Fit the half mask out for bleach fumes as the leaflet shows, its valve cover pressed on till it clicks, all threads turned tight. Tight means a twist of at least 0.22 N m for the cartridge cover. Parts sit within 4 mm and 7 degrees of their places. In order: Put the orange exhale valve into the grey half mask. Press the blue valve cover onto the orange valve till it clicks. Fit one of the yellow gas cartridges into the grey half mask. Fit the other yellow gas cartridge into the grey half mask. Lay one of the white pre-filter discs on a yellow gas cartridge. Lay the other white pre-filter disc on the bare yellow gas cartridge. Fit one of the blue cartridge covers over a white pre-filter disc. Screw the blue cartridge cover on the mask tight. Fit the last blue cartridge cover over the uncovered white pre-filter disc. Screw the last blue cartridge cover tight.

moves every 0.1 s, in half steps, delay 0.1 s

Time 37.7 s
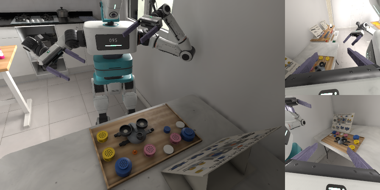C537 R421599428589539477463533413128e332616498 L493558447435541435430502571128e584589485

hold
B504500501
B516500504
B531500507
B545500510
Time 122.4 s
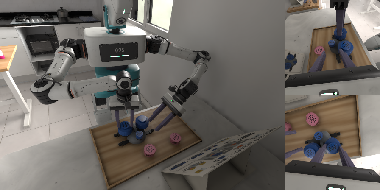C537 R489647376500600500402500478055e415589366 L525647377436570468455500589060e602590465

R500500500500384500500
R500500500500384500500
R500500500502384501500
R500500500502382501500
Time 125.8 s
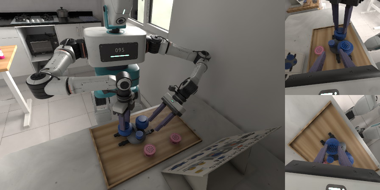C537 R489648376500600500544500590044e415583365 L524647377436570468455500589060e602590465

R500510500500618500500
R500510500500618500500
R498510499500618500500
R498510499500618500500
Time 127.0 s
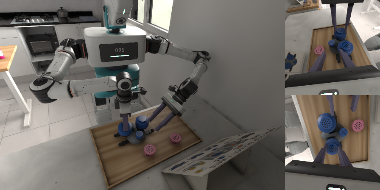C537 R490648376500600500504500400044e415588366 L524647377436570468455500589060e602590465

R497510501500618500500
R497510501500618500500
R497510501500618500500
R497510501500618500500
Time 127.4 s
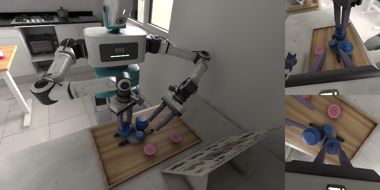C537 R490648376500600500425500434044e415591366 L524647377436570468455500589060e602590465

R499510502500618500500e499510502
R499510502500618500500
R499510502500618500500
R499510502500618500500
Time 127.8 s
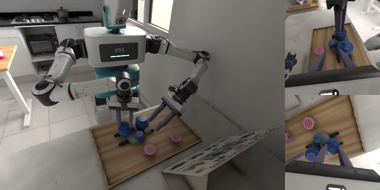C537 R489648376500600500401500516044e416592367 L524647377436570468455500589060e602590465

R499508502500614500500
R499504502500594500500
R499502502500568500500
R500500500500536500500
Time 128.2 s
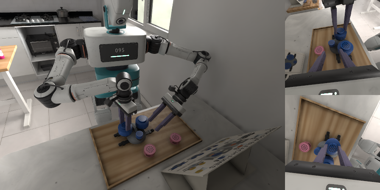C537 R489648376500600500444500583044e416595367 L524647377436570468455500589060e602590465

R500500500500512500500
hold
hold
R500500500500500500511
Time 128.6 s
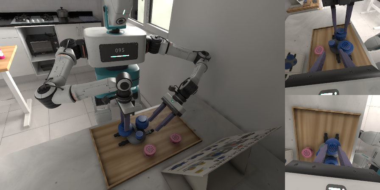C537 R489648376500600500458500591044e416596368 L525647377436570468455500589060e602590465

hold
hold
hold
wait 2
R500498500500488500500
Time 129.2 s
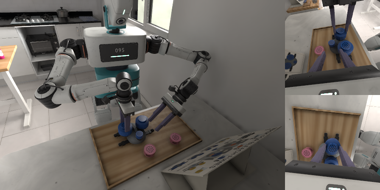C537 R489648376500600500458500591055e416596368 L525647377436570468455500589060e602590465

R500496500500466500500
R500496500500440500500
R500498500500414500500
R500500500500398500500
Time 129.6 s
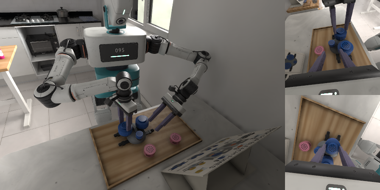C537 R489648376500600500430500572055e416595367 L525647377436570468455500589060e602590465

R500500500500394500500
R500500500500392500500
R500500500500392500500
R500502500500406500500
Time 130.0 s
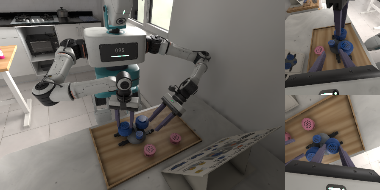C537 R489648376500600500400500499055e416592367 L524647377436570468455500589060e602590465

R500504500500428500500
R500504500500454500500
R500502500500480500500
hold
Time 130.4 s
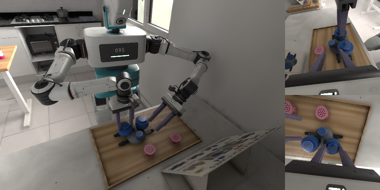C537 R489648376500600500411500454055e415591366 L524647377436570468455500589060e602590465

hold
R500500500500500500460
R500500500500500500460
R500500500500500500460
R500500500501500498460
R500502500500504500490
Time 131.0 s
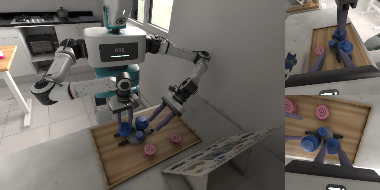C537 R489648376500600500412500453045e415591366 L524647377436570468455500589060e602590465

R500508500500524500490
R500514500501546498490
R500518500500574500500
R500520500500596500500
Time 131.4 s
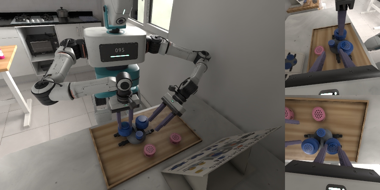C537 R489648376500600500405500469044e415591367 L524647377436570468455500589060e602590465

R500522500501606498500
R500522500501606498500
R500522500500586500500
R500522500502562501500
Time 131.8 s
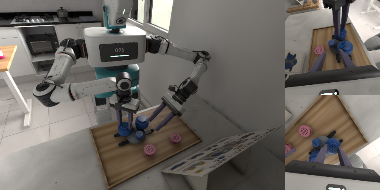C537 R489648376500600499409500542044e416594367 L524647377436570468455500589060e602590465

R500522500503534499500
hold
R497522501500506500500
hold
